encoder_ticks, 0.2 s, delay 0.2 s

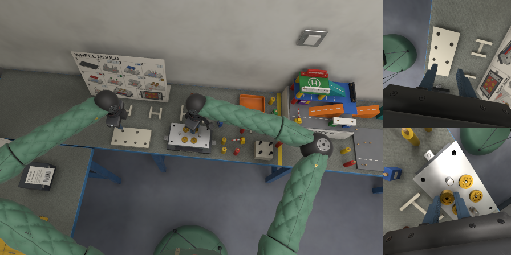R joints 94 32 -88 106 102 -95 16, 702 -25 105, -14 1 -99, -84 52 13, 29. L joints 128 54 -122 112 -71 82 134, 709 309 171, 0 -1 -100, 99 -10 0, 42. Torso joints 497. Base. Camera 280 -7 1248, 35 0 -94, 0 -100 0
3122,2412,1051,3251,3213,970,2229,29,3505,2667,654,3317,1245,2981,3569,42,497,0,0,2048

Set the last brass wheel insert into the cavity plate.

3113,2412,1058,3251,3204,968,2051,0,3504,2667,654,3318,1244,2980,3569,42,498,0,0,2048
